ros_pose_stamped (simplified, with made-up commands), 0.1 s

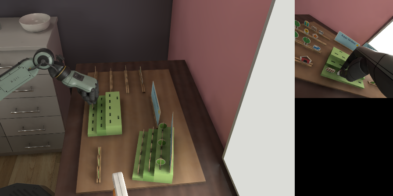R 448 -266 68, 9 -10 -99, 50 -86 13, 0, tips 19 49 148, 22 64 150, 8 54 76, -14 52 68. Base. Camera -143 -947 797, 65 43 -63, 58 -82 3
pose: {position: {x: 0.4475, y: -0.2662, z: 0.0680}, orientation: {x: 0.964, y: 0.259, z: 0.031, w: 0.058}}
gripper: {position: 0.0000}
thumb: {thumb_x: 0.0195, thumb_y: 0.0487, thumb_z: 0.1480}
index: {index_x: 0.0224, index_y: 0.0642, index_z: 0.1499}
middle: {middle_x: 0.0081, middle_y: 0.0537, middle_z: 0.0762}
ring: {ring_x: -0.0137, ring_y: 0.0521, ring_z: 0.0675}
base: {forward: 0.0000, left: 0.0000, turn_left: 0.000}

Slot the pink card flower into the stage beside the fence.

pose: {position: {x: 0.4476, y: -0.2672, z: 0.0666}, orientation: {x: 0.964, y: 0.259, z: 0.031, w: 0.058}}
thumb: {thumb_x: 0.0206, thumb_y: 0.0588, thumb_z: 0.1448}
index: {index_x: 0.0242, index_y: 0.0530, index_z: 0.1458}
middle: {middle_x: 0.0081, middle_y: 0.0529, middle_z: 0.0767}
ring: {ring_x: -0.0137, ring_y: 0.0522, ring_z: 0.0676}
